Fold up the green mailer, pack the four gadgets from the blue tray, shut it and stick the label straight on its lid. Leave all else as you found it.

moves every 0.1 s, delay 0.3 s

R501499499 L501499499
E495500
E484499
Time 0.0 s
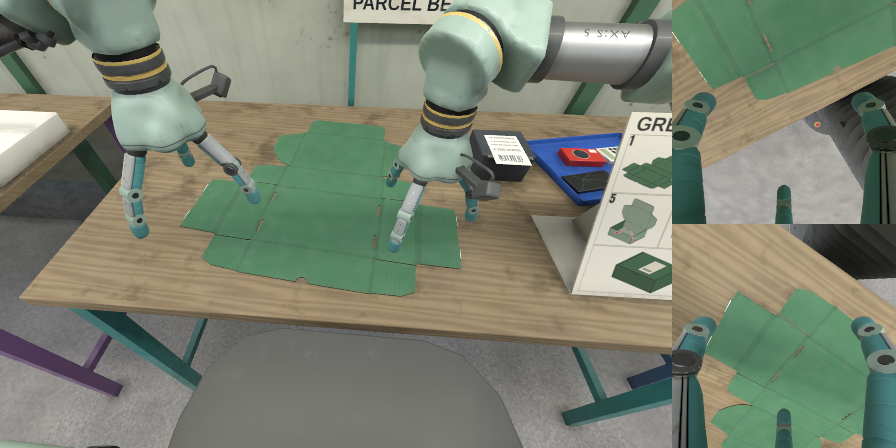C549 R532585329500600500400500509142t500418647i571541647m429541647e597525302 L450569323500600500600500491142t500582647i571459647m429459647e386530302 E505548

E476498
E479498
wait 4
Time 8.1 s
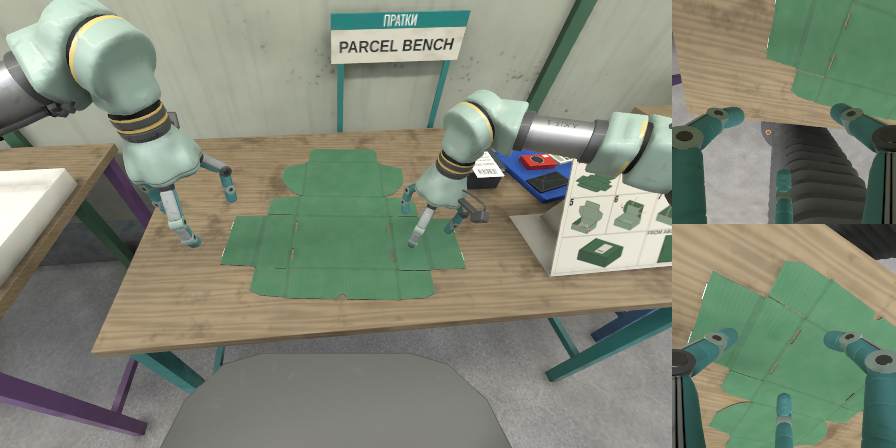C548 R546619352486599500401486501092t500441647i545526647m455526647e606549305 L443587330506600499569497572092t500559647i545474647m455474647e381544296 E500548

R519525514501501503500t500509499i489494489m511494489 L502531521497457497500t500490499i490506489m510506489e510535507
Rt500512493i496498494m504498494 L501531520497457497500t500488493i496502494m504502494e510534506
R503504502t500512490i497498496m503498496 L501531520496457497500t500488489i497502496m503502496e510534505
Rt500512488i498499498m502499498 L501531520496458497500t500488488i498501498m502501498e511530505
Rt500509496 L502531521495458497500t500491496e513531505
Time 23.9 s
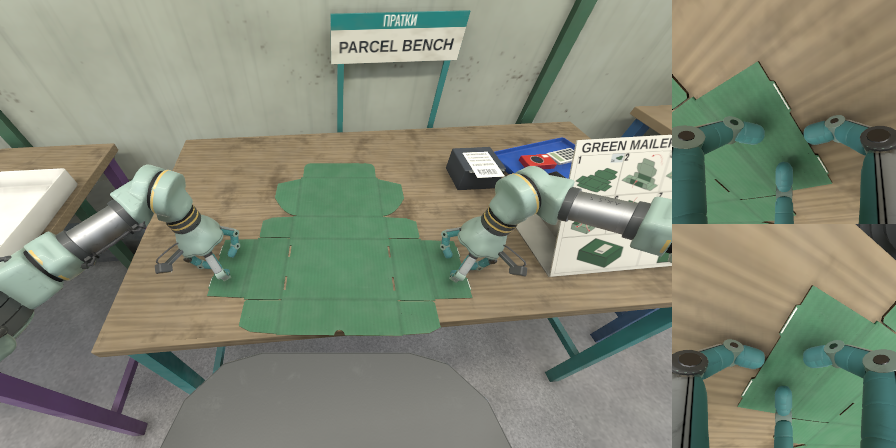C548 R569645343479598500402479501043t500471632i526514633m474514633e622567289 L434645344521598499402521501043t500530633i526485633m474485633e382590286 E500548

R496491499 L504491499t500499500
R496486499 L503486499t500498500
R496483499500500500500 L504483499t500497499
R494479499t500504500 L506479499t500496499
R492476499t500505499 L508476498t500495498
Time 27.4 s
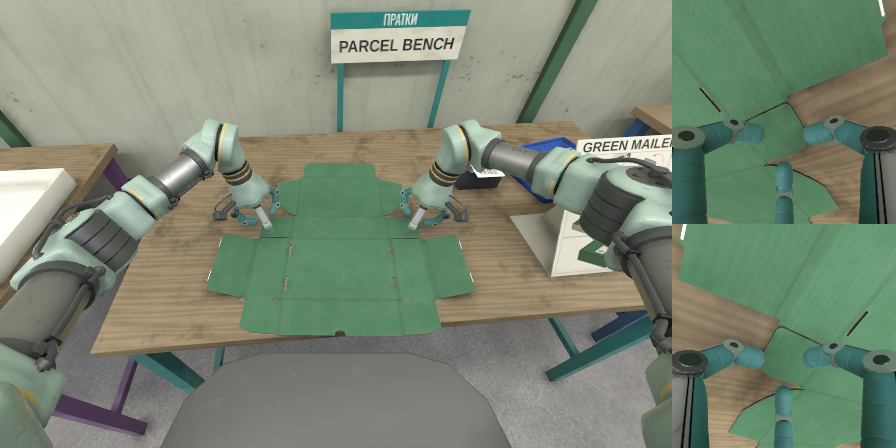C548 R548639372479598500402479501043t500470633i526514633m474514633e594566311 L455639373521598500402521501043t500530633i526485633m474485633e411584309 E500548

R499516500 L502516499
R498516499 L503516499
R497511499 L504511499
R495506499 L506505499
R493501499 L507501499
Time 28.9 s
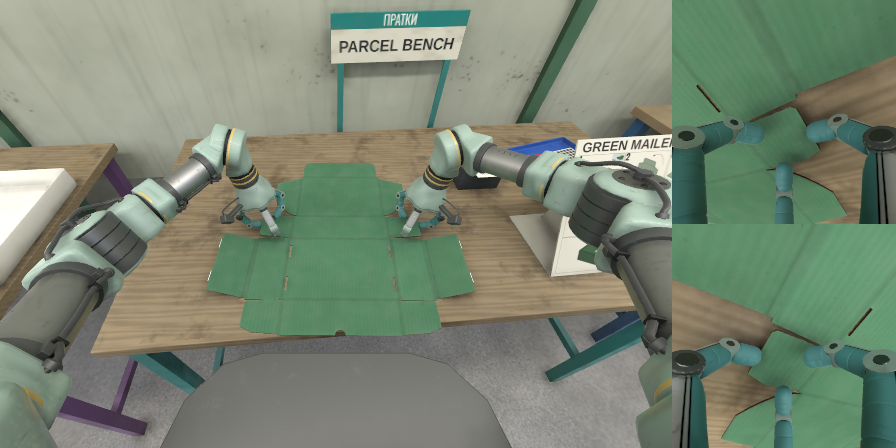C548 R546642373479598500402479501045t500467634i526514633m474514633e592567312 L458642373521598500402521501045t500533634i526485633m474485633e414585310 E500548

R484479498t500507497 L516479498t500493497
R480479498t500507498 L519480498t500493497
R477480498 L522480498t500493498
R473482498 L526482498t500494499
R470485498 L529484498
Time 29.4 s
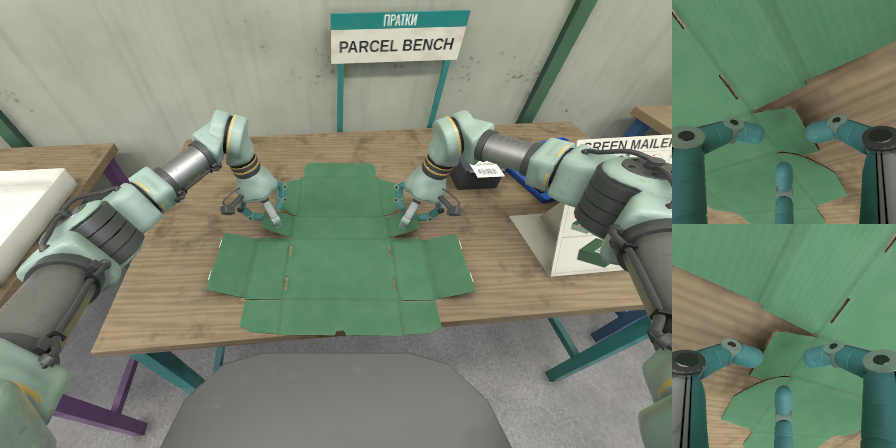C548 R544635373480598501402480501044t500469633i526514633m474514633e591563313 L460635374521598500402521501045t500532633i526485633m474485633e414581312 E500548

R466488498 L533488498t500498501
R464491498t500500503 L536491498t500500502
R462495498500500503500t500498503 L537495498500500497500t500502503
R462499498500500507500t500496504 L538499498500500493500t500504504
R463505498500500511500t500495504 L537504498500500489500t500505504
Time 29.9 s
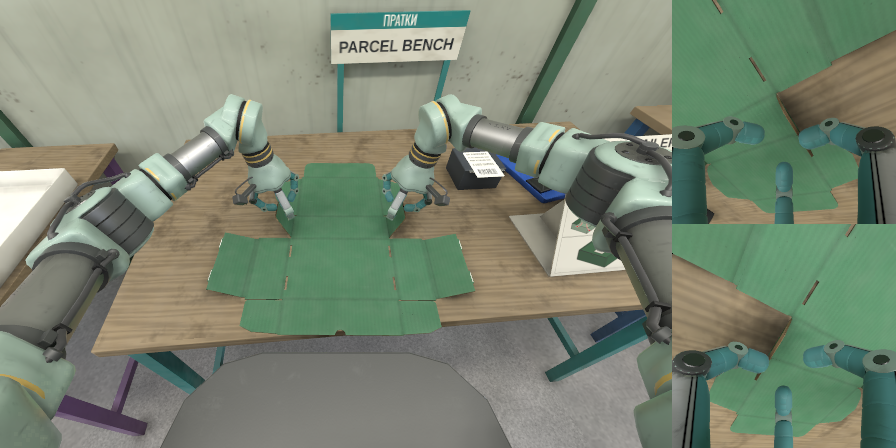C548 R534627373479598501402479501039t500476629i526514633m474514633e587559315 L469627374521598500402521501039t500524630i526485633m474485633e419577315 E500548

R464510498500500514500t500494504 L536510498500500486500t500506503
R468517498500500517500t500494503 L532517499500500483500t500506503
R471522499500500518500 L528522499500499482500t500505502
R476526499500500517500t500498500 L523526499500499482500
R481528499500500515500 L519528498500500485500
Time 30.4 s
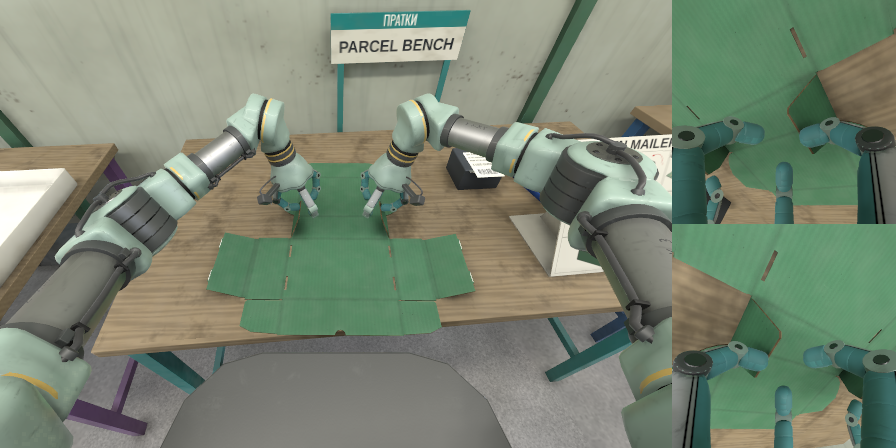C548 R520627373471596500404471501041t500473633i526514633m474514633e580562317 L484627373529596500404529501041t500526632i526485633m474485633e426579316 E500548

R487522498500500511500 L513522498500500489500
R495511498500500505500t500500499 L505511498500500495500
R508491498500500496500 L492490499500500504500
R521474498501500487500t500501499 L478474498500500513500t500499499
R536466499501500479500 L464467499501500521500
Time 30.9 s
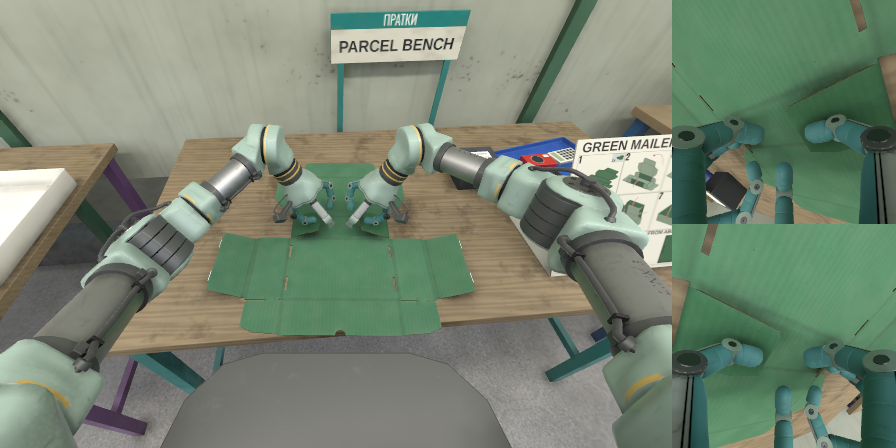C548 R511636373452588500412452501044t500469634i526514633m474514633e579574315 L493637373548588499412548501044t500531634i526485633m474485633e430590312 E500548

R545467498500500475500 L454468499501500525500
R549468498500500479500t500501500 L451469499500500521500
R547468497500500484500 L452468498500500515500t500499500
R536474490 L463473490500501509500
R524482481501498495500 L476481481501502504500
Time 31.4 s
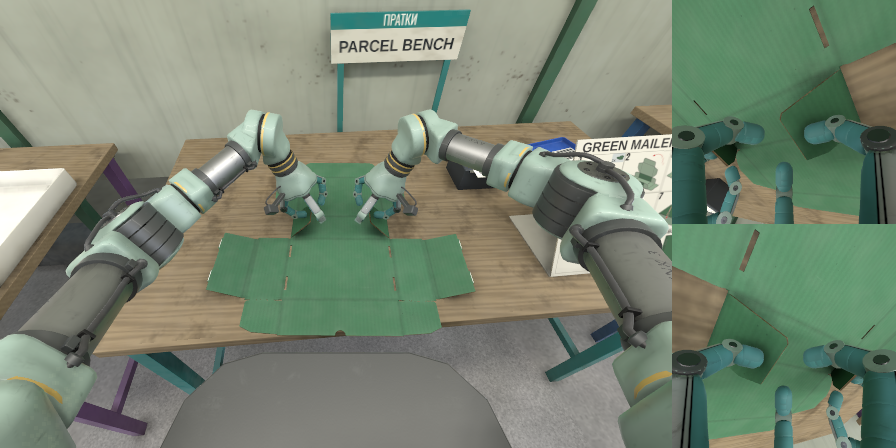C548 R519630373465594501406465500043t500470633i526514633m474514633e581565316 L485630373535594500406535501044t500530633i526485633m474485633e426583314 E500548

R514491472501497498500 L486490471501503502500
R510496466502496499500 L490496465502504501500
R509499461502496500500 L490500461
R509502457 L490503457501504500500
R511506453501497500500 L489506454
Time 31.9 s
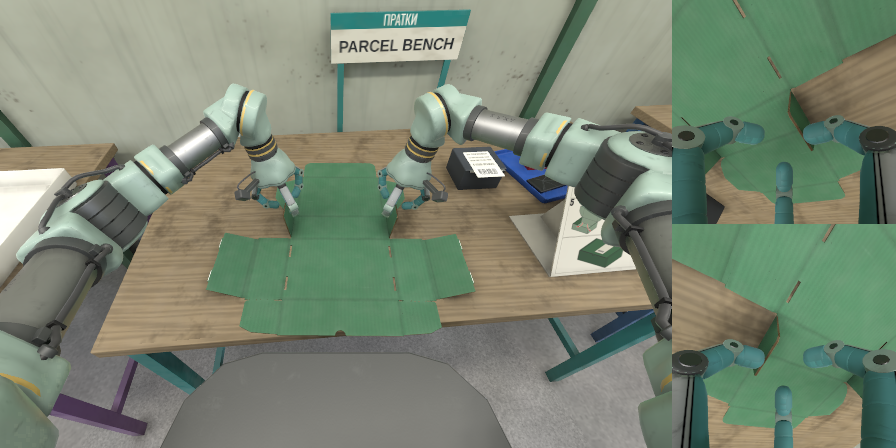C548 R532622369479598501402479499043t500470633i526514633m474514633e590556314 L471622370521598500402521503043t500529633i526485633m474485633e416575314 E500548

R512509449 L488509449500502500500
R514514442500499500500 L485514443
R516519436e537511472 L482519436500500500500
R519524431499502500500e537514469 L480524431499498500500
R520527429498502500500e535514468 L479527429498497499500
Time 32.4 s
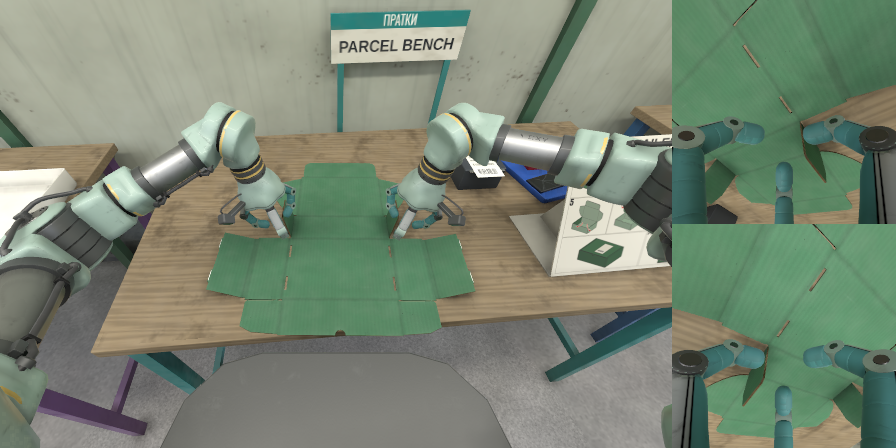C548 R536623353479598502402479494043t500470633i526514633m474514633e603557307 L467623354521598501402521507043t500529633i526485633m474485633e403580307 E500548

R519527433497503501500 L480527434498497499500
R518525441497503501500 L481525441498497499500
R516522451498504501500 L483522451498497500500
R514518460498503500500 L485518460498497500500
R510512473 L490512474
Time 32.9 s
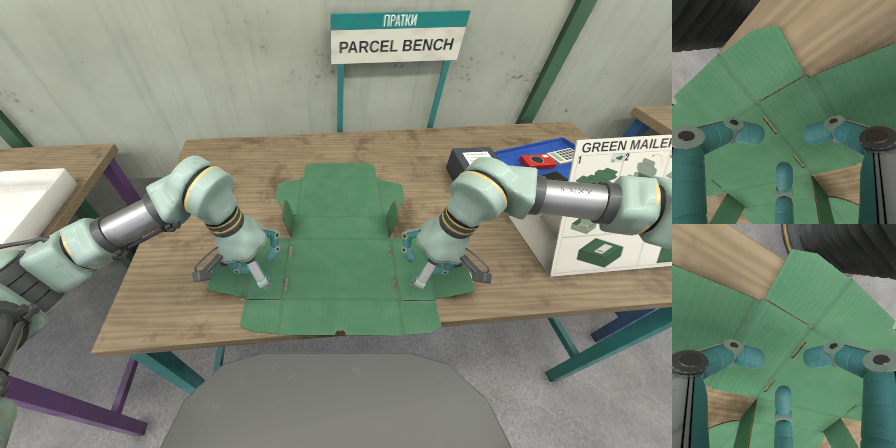C548 R542631331479598502402479496043t500470633i526514633m474514633e617562296 L461631332521598501402521505043t500529633i526485633m474485633e389589293 E500548

R506506485 L494506485
hold
hold
hold
hold
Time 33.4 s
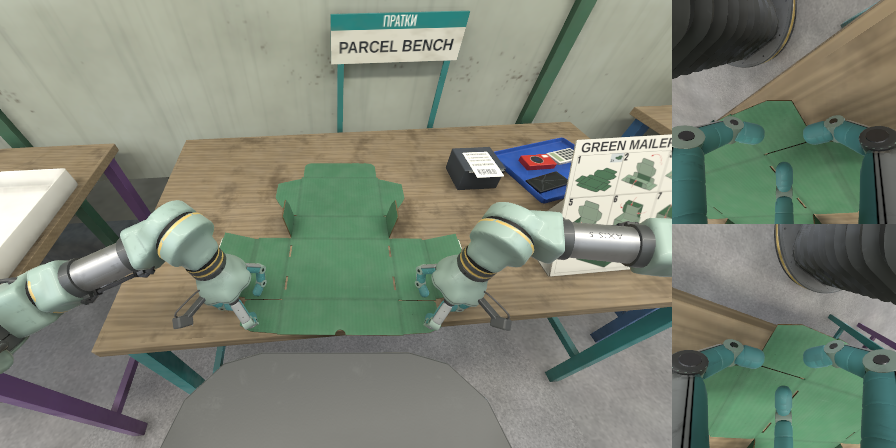C548 R548639315479598500402479500043t500470633i526514633m474514633e624566288 L455639315522598500402522501043t500529633i526485633m474485633e381593283 E500548

R500505498 L500506498
R499511498 L501512498
R499516498 L501517498
R497516499 L502516498
R496512499 L503511499
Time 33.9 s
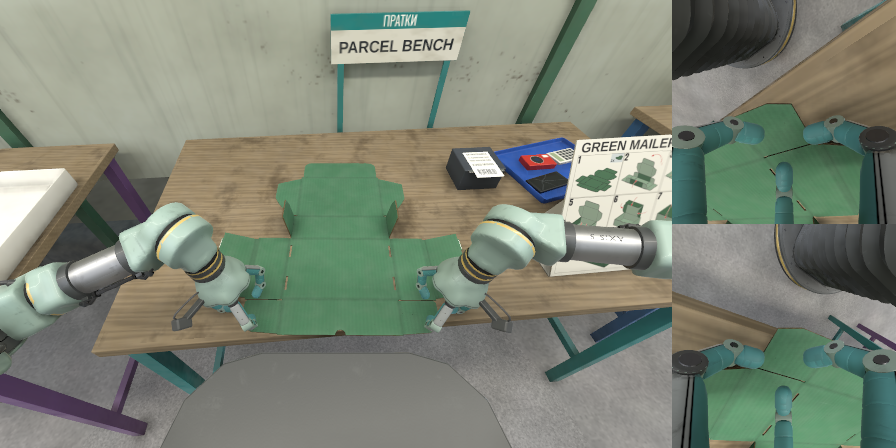C548 R548640314479598500402479500043t500470633i526514633m474514633e624566287 L455640315522598500402522501043t500529633i526485633m474485633e381593282 E500548

R495506499 L505506499
R493502499 L507501499
R493499499 L507499499
R494496499 L506496499
R496492499 L505492499500500500500
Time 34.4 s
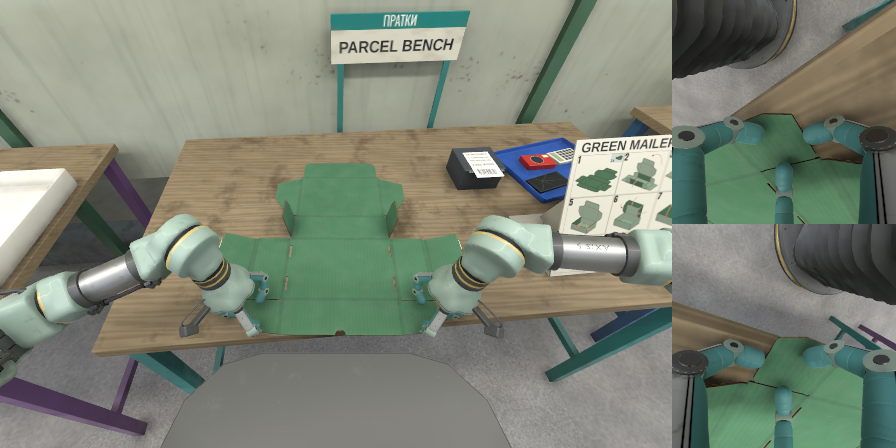C548 R547645314479598500402479500043t500471632i526514633m474514633e622570288 L456645315521598500402521501043t500529633i526485633m474485633e382596281 E500548

R496488499 L504488499t500498499
R496485499t500503499 L504485499
R495482499t500505499 L504483499t500495498
R494481499t500506498 L505482499
R492480499e496490507 L507481499t500494498
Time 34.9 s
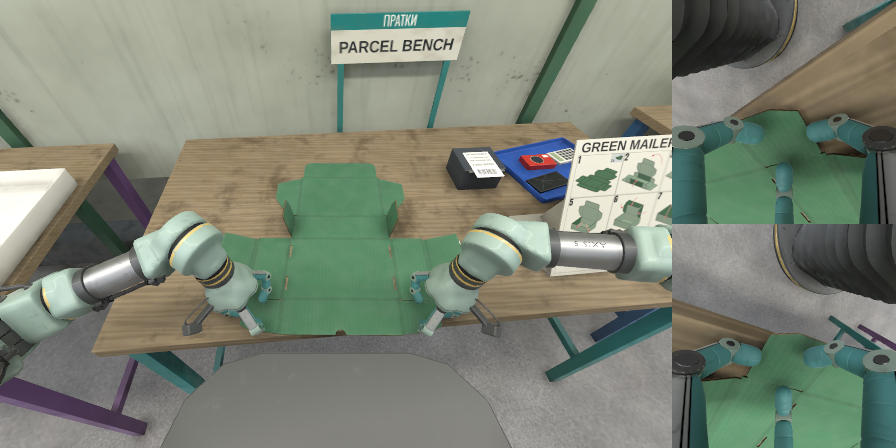C548 R546644314479598500402479500045t500467634i526514633m474514633e622570289 L457643315521598500402521501045t500533634i526485633m474485633e383596282 E500548

R490480499t500507497e496489508 L509480499t500493497
R488480499t500508497e493490510 L512479499
R485480499t500509497e491491512 L515479499t500492497
R482480499t500509497 L518480499
R478481499500500501500 L521481499t500492498
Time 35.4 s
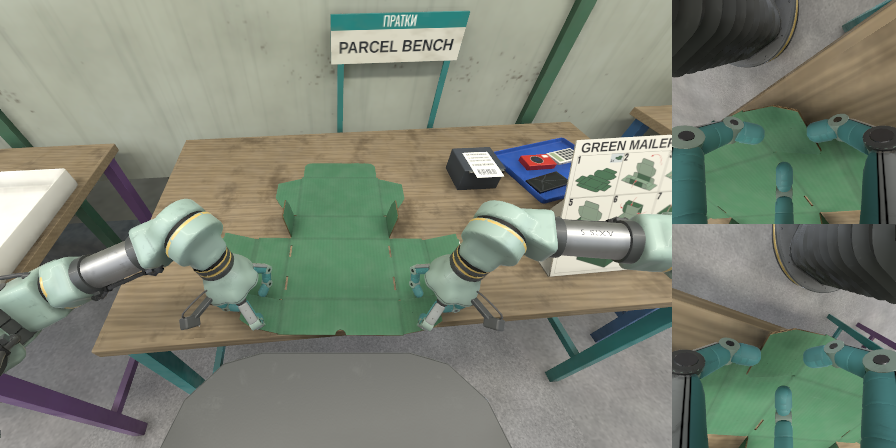C548 R544637314479598500402479501045t500467634i526514633m474514633e621566290 L459637315521598500402521500045t500533633i526485633m474485633e384594285 E500548

R474482499 L525483499
R470485499 L529485499
R467488499t500502502 L532488499t500499502
R464491499t500499503 L535490499500500499500t500501503
R462494499500500503500t500497504 L537494499500500496500t500503504
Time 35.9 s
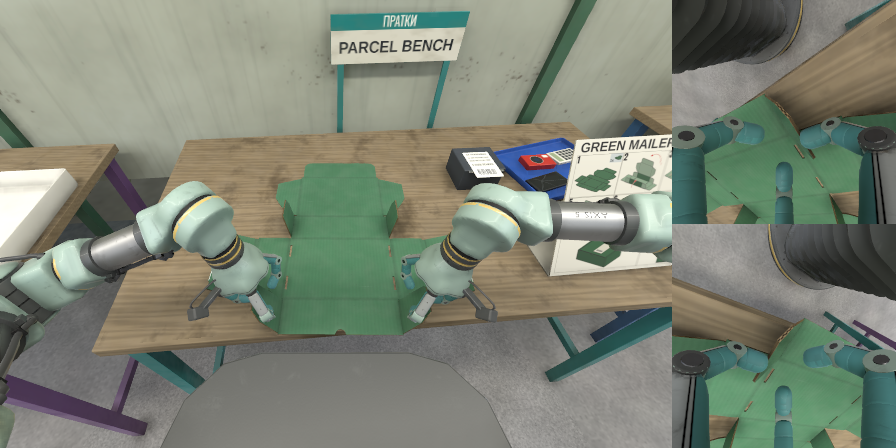C548 R537629314479598500402479501040t500475629i526514633m474514633e617563295 L465629315521598500402521501040t500525629i526485633m474485633e389591292 E500548

R462499499500500507500t500495504 L538498499500500493500t500504504
R463504499500500511500t500494504 L537504499500500489500t500505504
R465510499500500514500t500494504e492525501 L536510499500500486500t500506504
R468516499500500516500t500493504e498530495 L533517499500500484500t500507504
R471522499500500518500t500495502e501536489 L529522499500500482500t500505502
